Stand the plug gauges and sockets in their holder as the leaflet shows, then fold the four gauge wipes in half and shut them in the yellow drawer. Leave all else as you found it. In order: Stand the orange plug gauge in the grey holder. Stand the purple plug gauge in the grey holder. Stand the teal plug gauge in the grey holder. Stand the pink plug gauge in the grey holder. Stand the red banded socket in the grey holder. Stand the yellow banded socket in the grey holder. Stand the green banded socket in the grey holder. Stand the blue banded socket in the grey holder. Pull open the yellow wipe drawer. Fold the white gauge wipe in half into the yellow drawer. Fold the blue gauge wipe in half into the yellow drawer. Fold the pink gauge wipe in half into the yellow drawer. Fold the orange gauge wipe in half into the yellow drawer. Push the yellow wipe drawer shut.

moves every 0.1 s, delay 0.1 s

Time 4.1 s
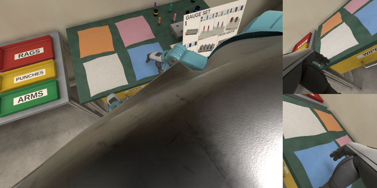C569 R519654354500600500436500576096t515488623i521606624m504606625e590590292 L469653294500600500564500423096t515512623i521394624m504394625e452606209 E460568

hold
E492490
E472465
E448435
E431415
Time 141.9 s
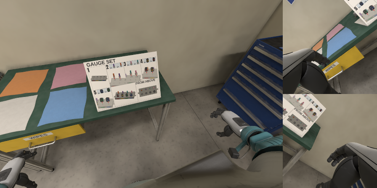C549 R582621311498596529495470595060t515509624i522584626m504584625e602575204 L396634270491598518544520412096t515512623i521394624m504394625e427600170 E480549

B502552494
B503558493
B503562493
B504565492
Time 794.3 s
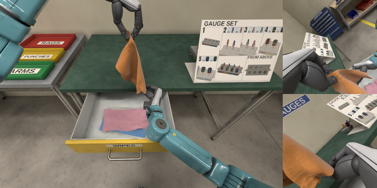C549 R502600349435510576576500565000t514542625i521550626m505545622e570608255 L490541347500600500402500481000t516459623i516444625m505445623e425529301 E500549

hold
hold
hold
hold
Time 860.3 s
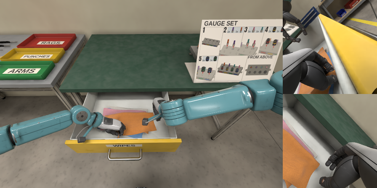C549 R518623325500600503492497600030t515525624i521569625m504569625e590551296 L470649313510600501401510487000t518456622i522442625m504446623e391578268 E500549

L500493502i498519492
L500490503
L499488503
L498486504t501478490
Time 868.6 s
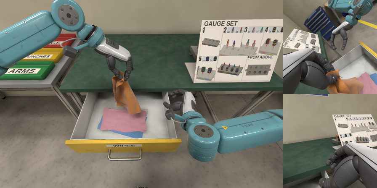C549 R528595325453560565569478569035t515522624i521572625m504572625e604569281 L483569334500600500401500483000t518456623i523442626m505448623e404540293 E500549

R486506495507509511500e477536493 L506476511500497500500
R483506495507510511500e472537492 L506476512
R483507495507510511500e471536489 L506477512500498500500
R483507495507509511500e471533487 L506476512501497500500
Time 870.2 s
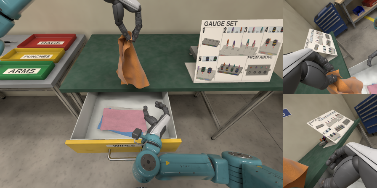C549 R511601321466520592594500535035t515522624i521572625m504572625e573602265 L490542347500600500404500473000t518456623i524442626m505448623e420524299 E500549

Lt500477489m500504498
hold
hold
hold
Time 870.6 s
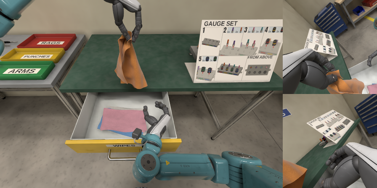C549 R511601321466520592594500535035t515522624i521572625m504572625e573602265 L490542347500600500404500473000t519456623i525442626m505449623e420524299 E500549

hold
hold
hold
hold
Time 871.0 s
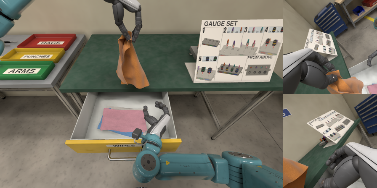C549 R511601321466520592594500535035t515522624i521572625m504572625e573602265 L490542347500600500404500473000t519456623i525442626m505449623e420524298 E500549

hold
hold
hold
hold
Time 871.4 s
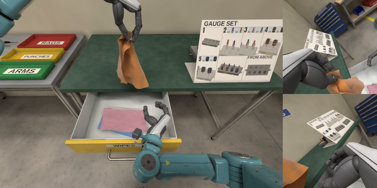C549 R511601321466520592594500535035t515522624i521572625m504572625e573602265 L490542347500600500404500473000t519456623i525442626m505449623e420524298 E500549

hold
hold
hold
hold
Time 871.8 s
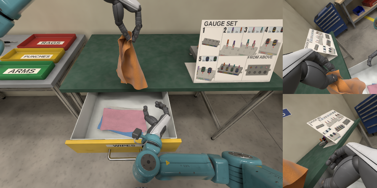C549 R511601321466520592594500535035t515522624i521572625m504572625e573602265 L490542347500600500404500473000t519456623i525442626m505449623e420524298 E500549

hold
hold
hold
hold
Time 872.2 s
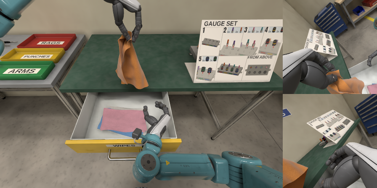C549 R511601321466520592594500535035t515522624i521572625m504572625e573602265 L490542347500600500404500473000t519456623i525442626m505449623e420524298 E500549

hold
hold
hold
hold
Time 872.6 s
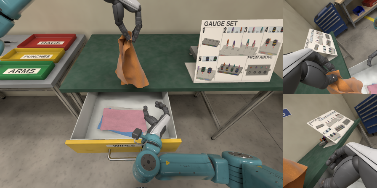C549 R511601321466520592594500535035t515522624i521572625m504572625e573602265 L490542347500600500404500473000t519456623i525442626m505449623e420524298 E500549

hold
R499500500t500501500i500499500m500499500 L501500500500493500500
R498500499t500503500e496504494 L502501499500485500500
R497500499501501501500t501507499i500496499m500498499e495506491 L502501499500481500500
R497500499t500500501i500499500m500499500e494506491 L502500499500481500500
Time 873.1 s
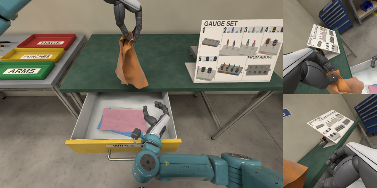C549 R510601321466519592594500535031t515525624i521570625m504571625e572604263 L491542347500600500410500457000t519456623i526442626m505449623e418523298 E500549

R498500500501501500500t500498500e494505492 L502500499500481500500
R498500500500501500500i500502501e495505492 L503500499500481500500
R497500500500501500500e494504493 L503501498500481500500
R497500500501501500500e494504493 L503500498500481500500
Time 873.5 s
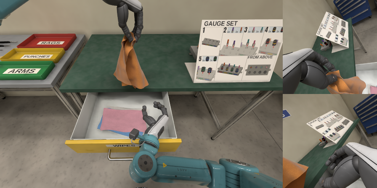C549 R509600321467519593594500533033t515523624i521571626m504571625e569606260 L492542346500600500425500434000t518456623i526442626m505448623e416520296 E500549

R498501500501501500500e495504492 L502501499500481500500
R498500500t500501500i500498500m500499500e495504492 L502500499500481500500
R497500500500501500500t500503500i500496499e494504492 L502501500500480500500
R497500500t500501500i500498499e493504492 L502502502500480500500
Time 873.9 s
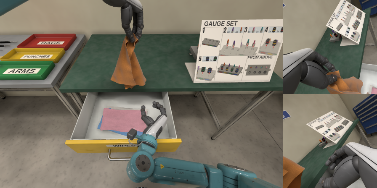C549 R508601321469518593595500532031t515524624i521569625m504570625e567607257 L493543346500600500447500415000t518456623i526442626m505448623e417517296 E500549

R497499500501501501500t500502500i500498500m500499500e494504493 L502502503500481500500
R498500500501501501500t500499500i500501500e494504493 L502502503500481500500
R498499500501501500500e494503492 L502501503501481500500
R497500500501501500500t500499500i500501500e493503492 L502501503501480500500
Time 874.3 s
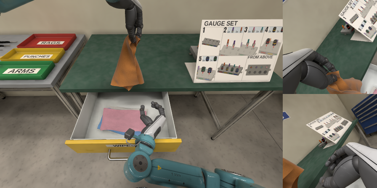C549 R507600321470517594595500530030t515524624i521569625m504569625e564609253 L493543347500600500472500404000t518455623i526442626m505448623e421514296 E500549

R497500499501501500500e493503492 L502501502500480500500
R498500500e493503492 L502502503500480500500
R497499500500501500500e493502492 L502502503500481501500i494519492
R497499500e493502493 L501502503500481501500
